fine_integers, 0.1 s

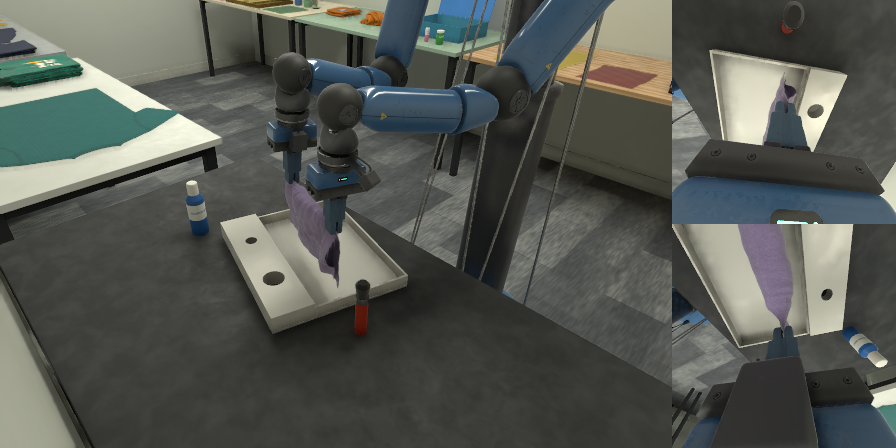R 517 -201 960, 5 -2 -100, 94 -32 5, 3. L 586 -1 959, 5 -2 -100, 94 -33 5, 2. Base. Camera 1082 499 1434, -59 -59 -56, -71 71 1
51712,-20065,95990,25226,18010,420,271,58644,-85,95924,25257,17999,448,246,0,0,0

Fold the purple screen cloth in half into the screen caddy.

53746,-22589,94410,24949,17824,782,443,60698,-2564,94346,24935,17784,754,0,2,-4,0
